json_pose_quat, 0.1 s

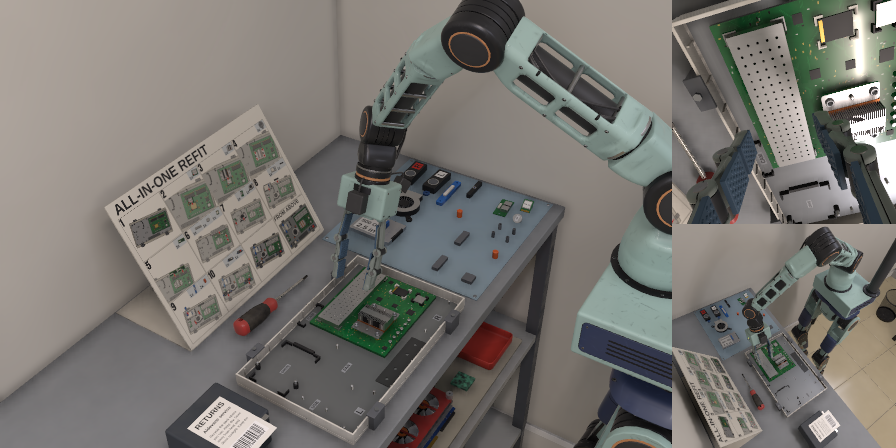R 533 87 75, 0 34 -94, -100 0 0, 55. Base. Camera -136 1072 1077, 47 -65 -60, -83 -56 -3
{"arm": {"position": [0.533, 0.087, 0.075], "rotation": [0.122, -0.697, 0.696, 0.124], "gripper": 0.055}, "base": [0.000, 0.000, 0.000]}

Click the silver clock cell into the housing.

{"arm": {"position": [0.530, 0.081, 0.076], "rotation": [0.124, -0.707, 0.684, 0.129]}}
